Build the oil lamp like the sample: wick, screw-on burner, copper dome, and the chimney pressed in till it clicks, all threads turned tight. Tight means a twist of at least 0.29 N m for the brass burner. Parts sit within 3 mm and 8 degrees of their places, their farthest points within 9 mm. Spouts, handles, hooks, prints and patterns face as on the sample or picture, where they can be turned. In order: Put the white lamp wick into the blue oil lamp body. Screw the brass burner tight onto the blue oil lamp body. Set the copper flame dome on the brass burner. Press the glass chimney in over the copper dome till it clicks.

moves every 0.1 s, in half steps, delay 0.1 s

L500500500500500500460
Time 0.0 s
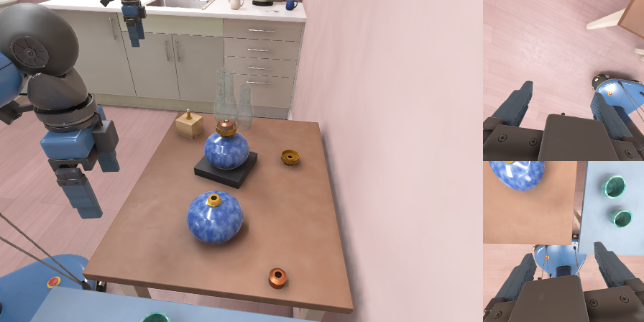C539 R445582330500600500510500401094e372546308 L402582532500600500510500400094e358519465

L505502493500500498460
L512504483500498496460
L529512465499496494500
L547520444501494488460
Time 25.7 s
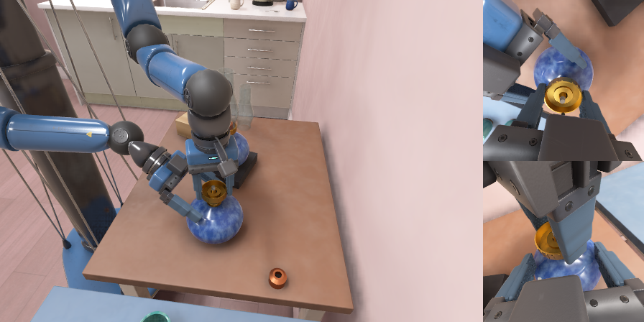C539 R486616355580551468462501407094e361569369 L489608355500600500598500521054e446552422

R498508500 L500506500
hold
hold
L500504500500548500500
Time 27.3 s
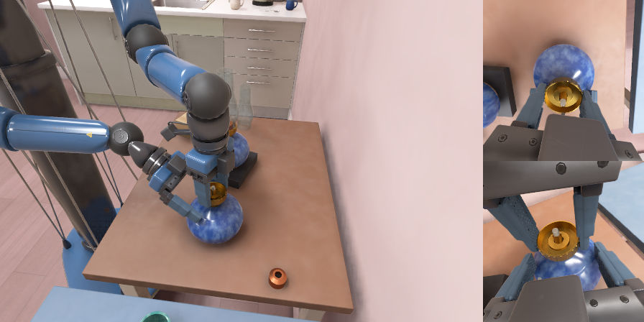C539 R486616355580550467462501408094e362569369 L488609355500600500440500420054e445552422

L502502500500616502500
L502502500500616502500
L502502500500614502500
L502502498500614502500
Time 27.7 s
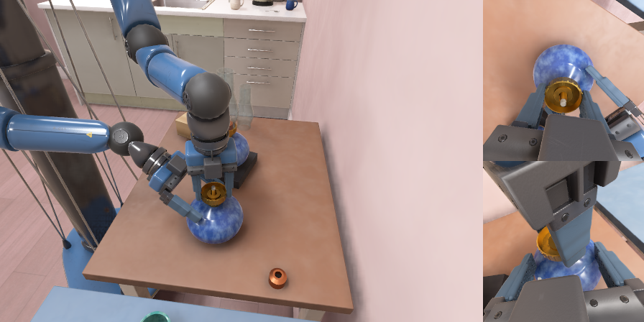C539 R486616355580550467462501408094e362569369 L488609355501600500400501495054e445552422

L502502498500616502500
L502502498500614502500
L500502498500614502500
L500502498500616502500
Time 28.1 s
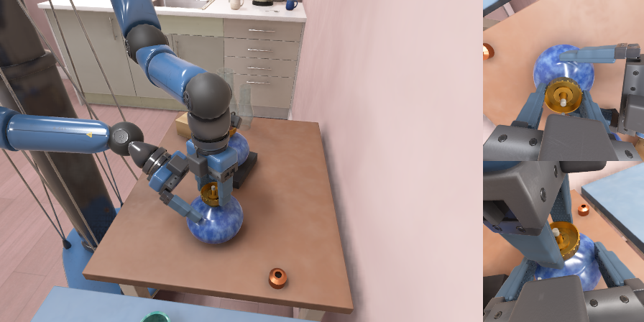C539 R486616355580550467462501408094e362569369 L489609355501600500432501573054e445552422

L500502498500616500500
L500502498500614500500
L500502498502614500500
L500502500500614500500
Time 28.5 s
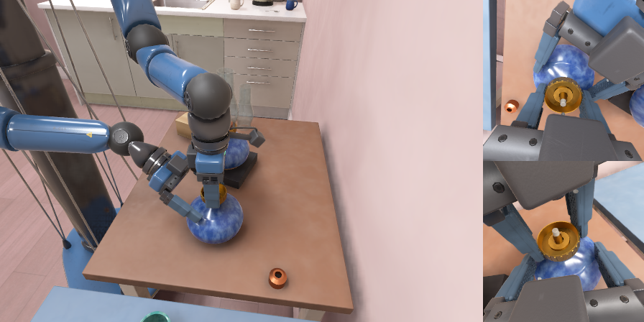C539 R486616355580550467462501408094e362569369 L489609355500600500512500599054e446552422

L500502500500606500500
L500502500502566500500
L500502500500524500500
hold
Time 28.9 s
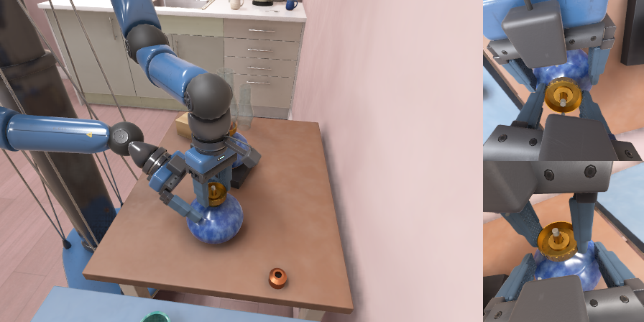C539 R486616355580550467462501408094e362569369 L489609355500600500568500574054e446552422

hold
L500500500502498500511
hold
L500498500500494500500
L500498500502482500500
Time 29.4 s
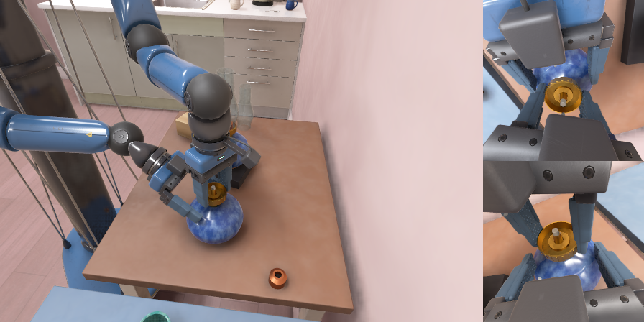C539 R486616355580550467462501408094e362569369 L489609355500600500567500574054e446552422

L500498500502444500500
L500500500500404500500
L502500500500388500500
L502500500500386500500
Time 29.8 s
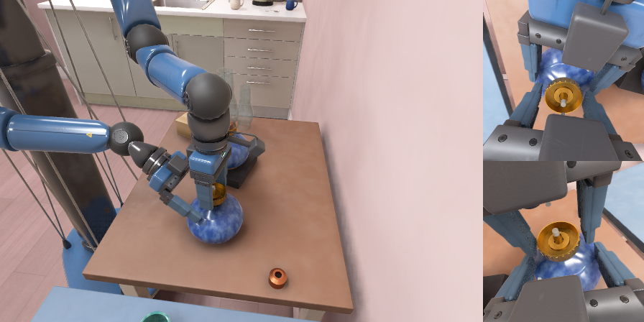C539 R486616355580550468462501408094e362569369 L488609355500600500522500598065e446552422

L502500500500386500500
L500500500500386500500
L500500500502386500500
L500500502502386500500
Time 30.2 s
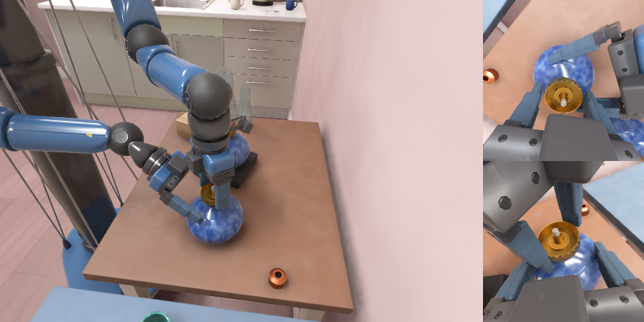C539 R486616355580550468462501408094e362569369 L488609355500600500439500579065e446552422

L502500500500386500500
L500500500500386500500
L500500500500386500500
L500500500500386500500
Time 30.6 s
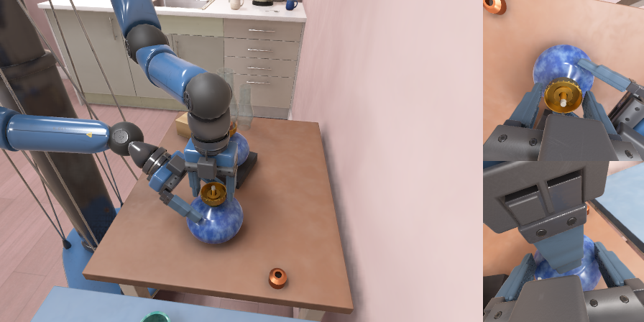C539 R486616355580550468462501408094e362569369 L488609355500600500400500504065e446552422

L500500500500386500500
L500500500500386500500
L500500500500388500500
L500500500500388500500
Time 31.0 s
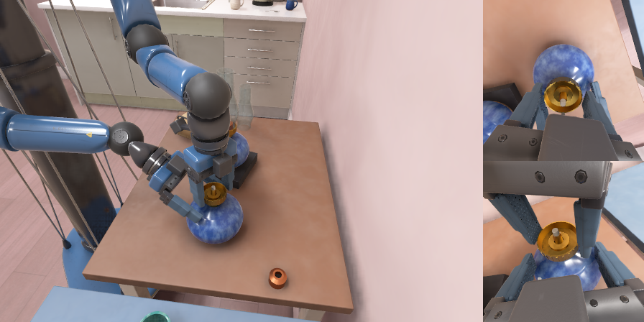C539 R486616355580550468462501408094e362569369 L488609355500600500432500426065e445552422

L500500500500386500500
L502502500500386500500
L502502498500386500500
L502500498500384500500
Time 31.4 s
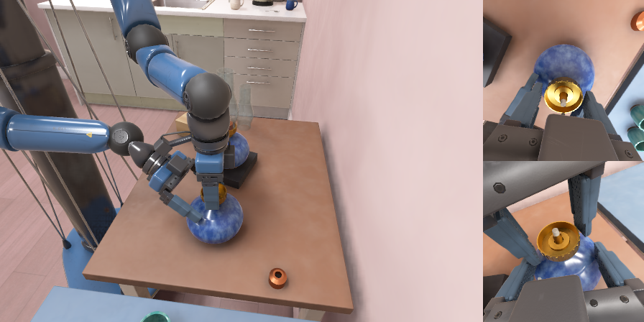C539 R486616355580550468462501408094e362569369 L488609355500600500512500401065e445552422

L500498500500386500500
L500500500500386500500
L500500500500386500500
L502500500500386500500
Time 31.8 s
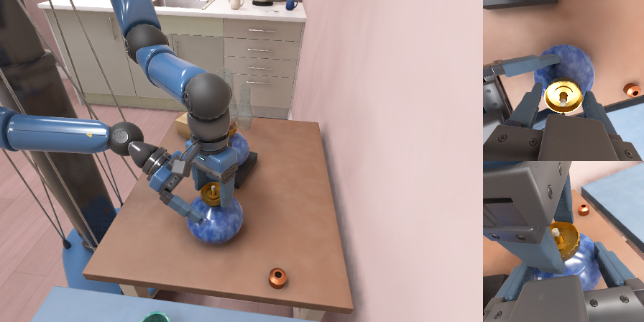C539 R486616355580550468462501408094e362569369 L488609355500600500584500446065e445552422

L502500500500386500500
L502500500500394500500
L500500500500436500500
L500500500500478500500
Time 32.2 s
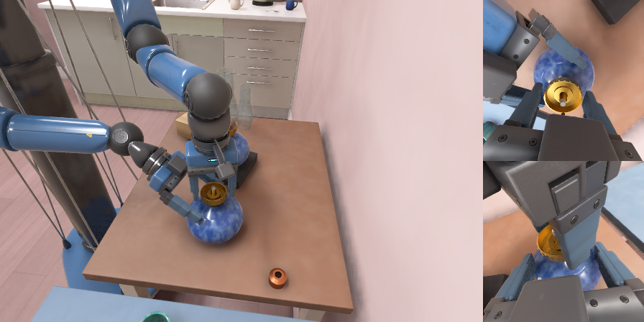C539 R486616355580550468462501408094e362569369 L488609355500600500597500523065e446552422

hold
hold
L502500500500500500482
hold
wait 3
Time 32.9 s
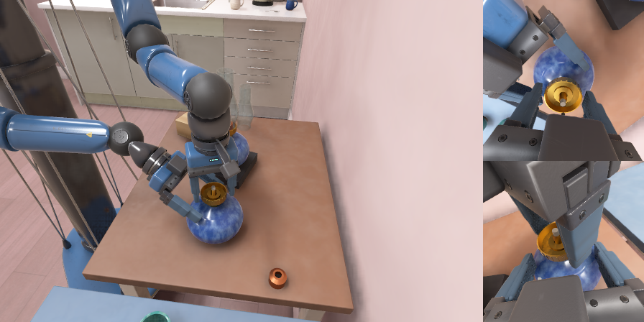C539 R486616355580550468462501408094e362569369 L488609355500600500596500527065e446552422

hold
L500502500500502500500
L500502500500506500500
L500502500500518500490
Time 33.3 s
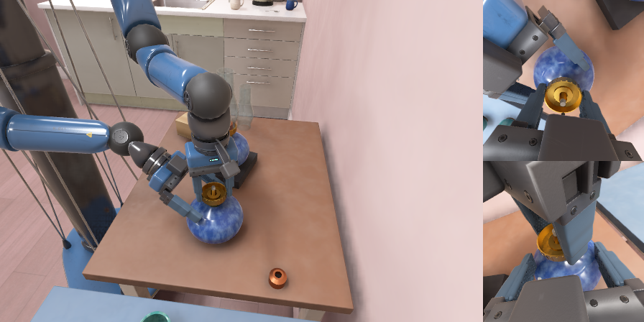C539 R486616355580550468462501408094e362569369 L488609355500600500596500526054e446552422

R500508500 L500502500500556500500
L500504500500594500500
L500504500500610500500
L500506500500614500500
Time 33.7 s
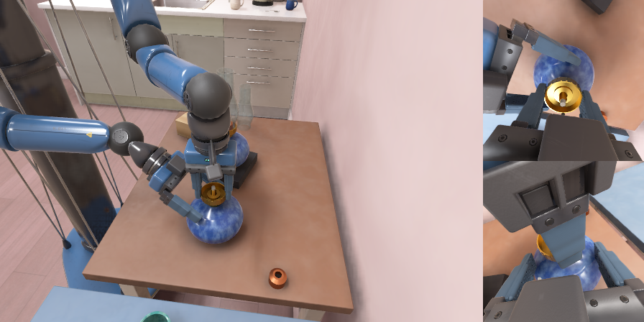C539 R486616355580550468462501408094e362569369 L488609355500600500599500486054e446552422

L500506500500614500500
L500506500500614500500
L502506500500616500500
L502506500500614502500
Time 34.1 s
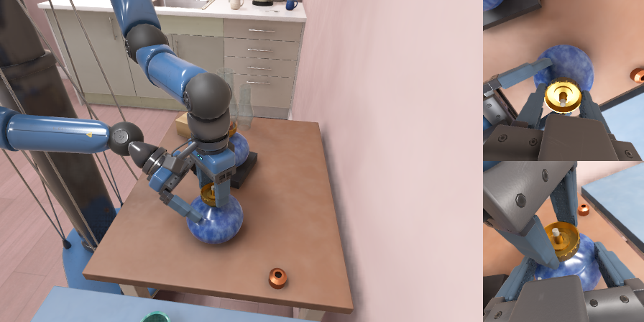C539 R486616355580550468462501408094e362569369 L488609355500600500553500415054e446552422

L502506500500614502500
L500506500500614500500
L500506500500614502500
L500506500500614502500
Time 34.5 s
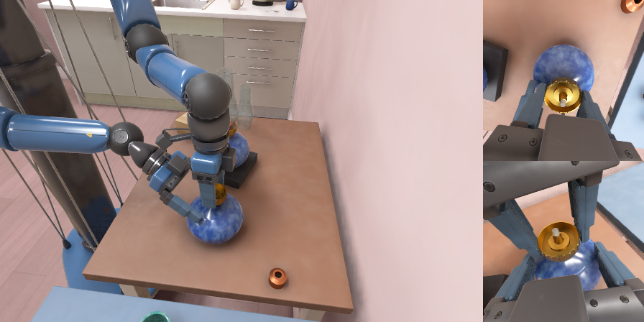C539 R486616355580550467462501408094e362569369 L488609355501600500469500405054e445552422

L500506500500614502500
L500506500500614502500
L500506500500614502500
L500506500500614502500
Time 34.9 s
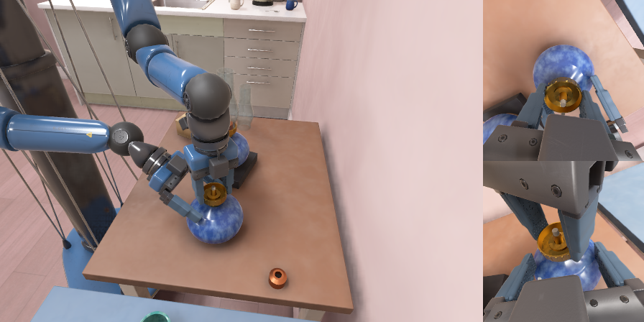C539 R486616355580550467462501408094e362569369 L488609355500600500407500463054e446552422

L500506500500614502500
L500506500500614502500
L500506500500614502500
L500506500500614502500
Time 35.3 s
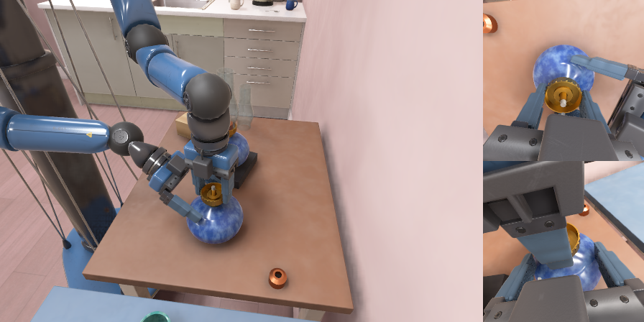C539 R486616355580550467462501408094e362569369 L488609355501600500412501547054e445552422

L500506500500614502500
L500506500500614500500
L500506500500614500500
L500506500500614500500
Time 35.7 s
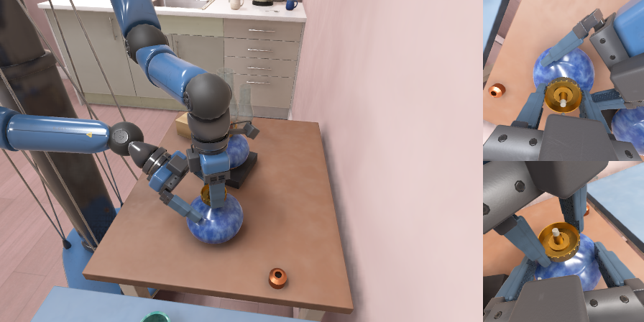C539 R486616355580550467462501408094e362569369 L488609355500600500480500598054e445552422

L500506500500614500500
L500506500500606500500
L500506500500566500500
L500506500500524500500
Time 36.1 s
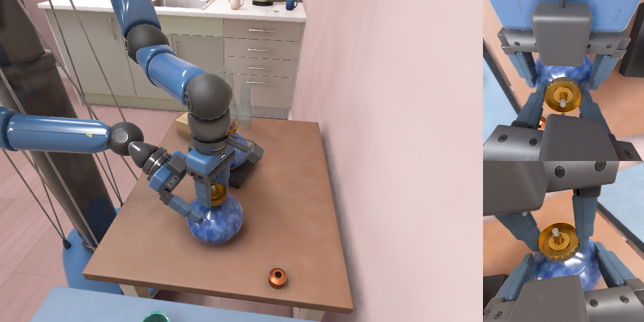C539 R486616355580550467462501408094e362569369 L488609355500600500560500580054e446552422

hold
hold
L500502500500498500511
L500500500
L500500500500494500500
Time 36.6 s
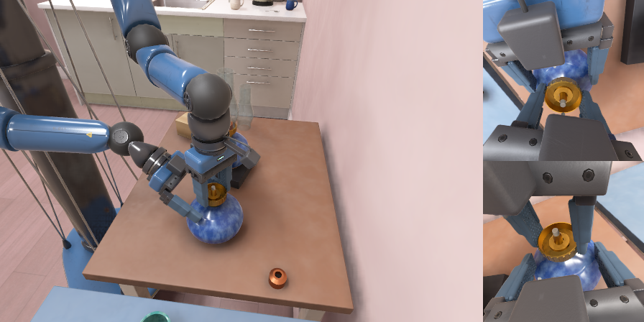C539 R486616355580550467462501408094e362569369 L488609355500600500568500573054e446552422

L500500500500480500500
L502498500500442500500
L502498500500406500500
L502500500500390500500
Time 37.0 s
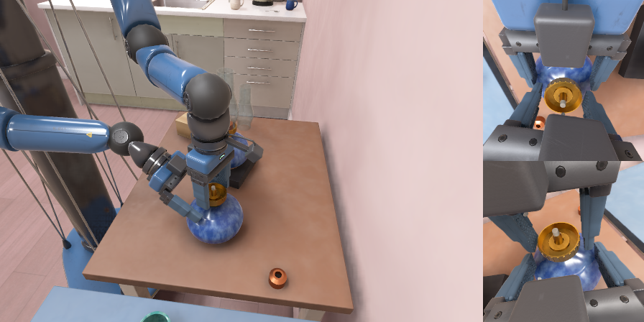C539 R486616355580550468462501408094e362569369 L488609355500600500542500591065e445552422

L502502500502386500500
L502500500502386500500
L500500498500386500500
L500500500500386500500
